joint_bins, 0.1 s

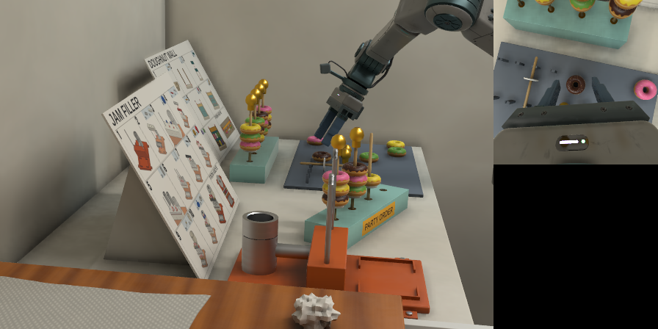R joints -20 58 -71 115 99 64 78, 563 -223 67, 50 3 -87, 6 -100 0, 62. Torso joints 521. Base. Camera 923 1522 485, -9 -96 -27, -100 9 2

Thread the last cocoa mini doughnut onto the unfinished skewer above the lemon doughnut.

128 128 128 128 128 128 128 144 128 128 128 128
